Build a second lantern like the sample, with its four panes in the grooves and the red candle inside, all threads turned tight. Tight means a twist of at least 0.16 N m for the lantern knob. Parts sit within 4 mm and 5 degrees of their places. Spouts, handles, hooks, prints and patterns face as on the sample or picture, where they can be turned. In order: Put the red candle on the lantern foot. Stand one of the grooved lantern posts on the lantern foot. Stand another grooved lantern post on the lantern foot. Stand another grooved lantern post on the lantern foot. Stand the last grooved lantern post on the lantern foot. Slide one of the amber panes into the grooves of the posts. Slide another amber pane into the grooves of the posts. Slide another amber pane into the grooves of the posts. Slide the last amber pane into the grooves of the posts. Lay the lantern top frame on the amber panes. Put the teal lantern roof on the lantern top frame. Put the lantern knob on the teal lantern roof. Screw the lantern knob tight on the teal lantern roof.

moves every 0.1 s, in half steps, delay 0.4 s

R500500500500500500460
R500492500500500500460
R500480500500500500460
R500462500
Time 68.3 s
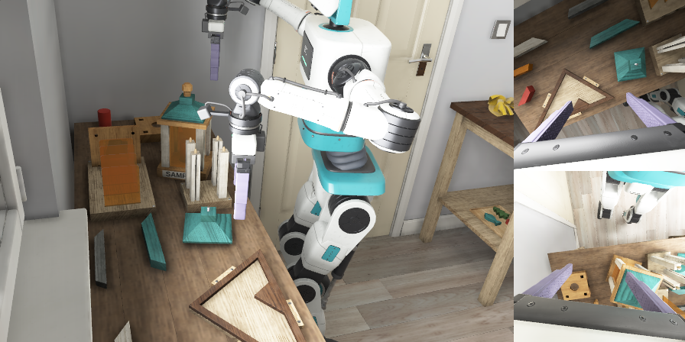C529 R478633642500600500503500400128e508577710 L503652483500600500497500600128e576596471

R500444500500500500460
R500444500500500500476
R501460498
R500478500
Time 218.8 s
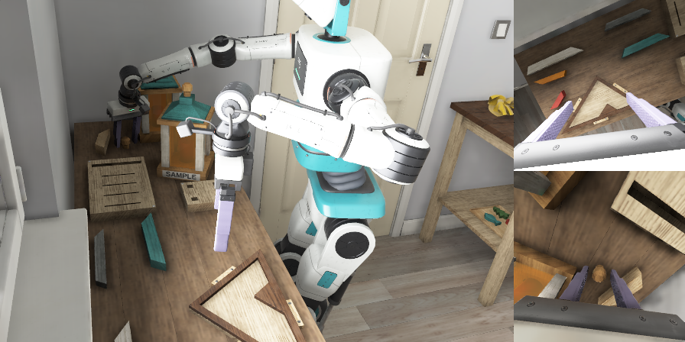C529 R404699634484597521421500439052e484613639 L494647450494600500494500600128e571596440

hold
R500500500500500500462
hold
R500498500
R500488500
R500472500
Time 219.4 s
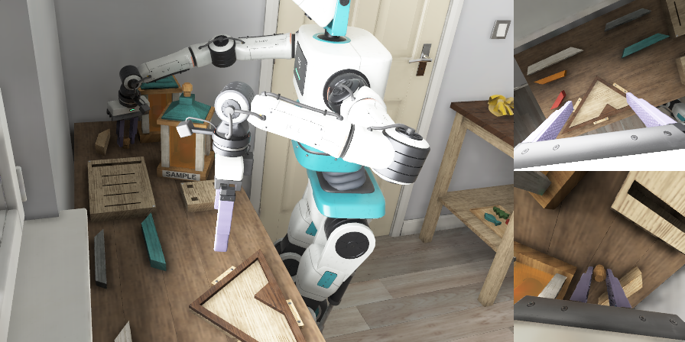C529 R404699634484597521421500439031e484613640 L494647450494600500494500600128e571596440

R500446500500502500500
R500424500498504499500
R502406501498508499500
R502400501501510498500
R502398501501510498500
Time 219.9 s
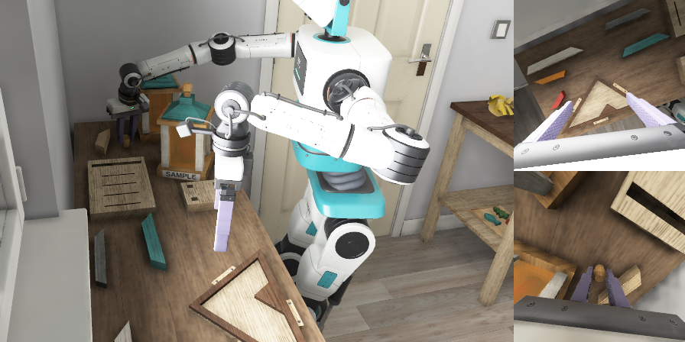C529 R403696634484597521421500439030e484611641 L494647450494600500494500600128e571596440

R502398501500510500500
R506398508500510500500
R510400514501512498500
R517404525501512498500e514444509
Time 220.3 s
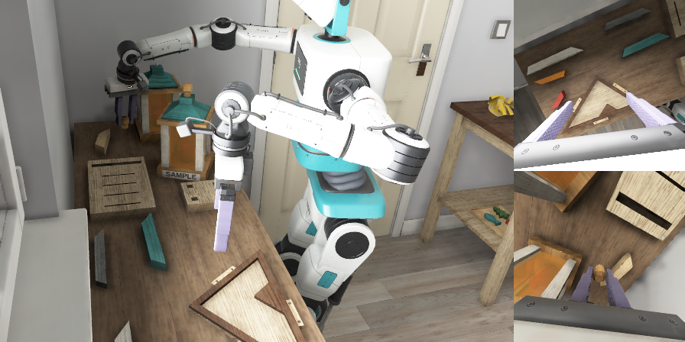C529 R403677634485597521418500443030e483600645 L494647450494600500494500600128e571596440

R522410535500510500500
R532418549500510500500
R539428560500510500500
R544438570501510498500
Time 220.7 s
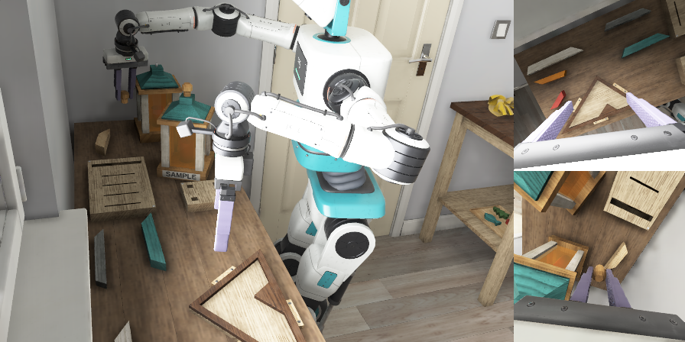C529 R405655636487597522413500450030e485589645 L494647450494600500494500600128e571596440

R547446573501512498500
R548452575500512500500
R547456573500510500500
R540470562501506498500
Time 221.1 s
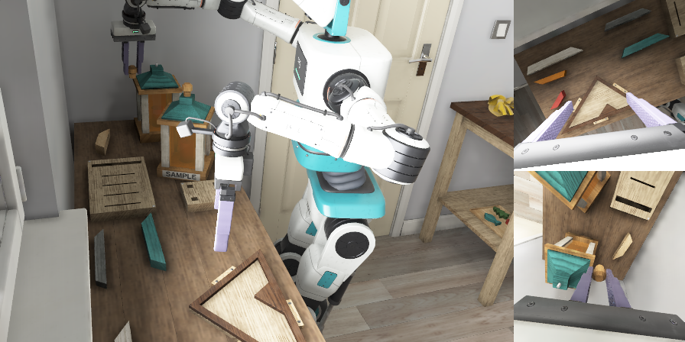C529 R411636646488597523410499457030e490576655 L494647450494600500494500600128e571596440

R531488546501504498500
R517516525501504498500
R505536510
R499540502
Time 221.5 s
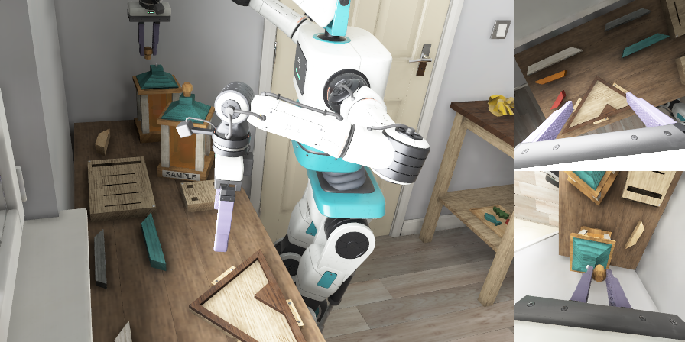C529 R421625662490597524407499464030e499570670 L494647450494600500494500600128e571596440

R500530500
hold
R500504500
hold
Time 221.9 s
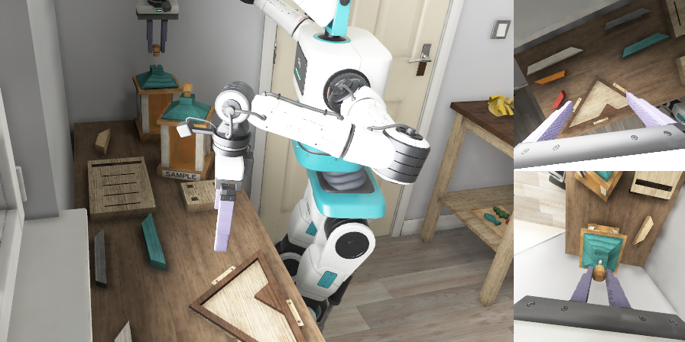C529 R426628668492597524406500467030e502570677 L494647450494600500494500600128e571595440

hold
hold
R501502498
R499504497
R499506497
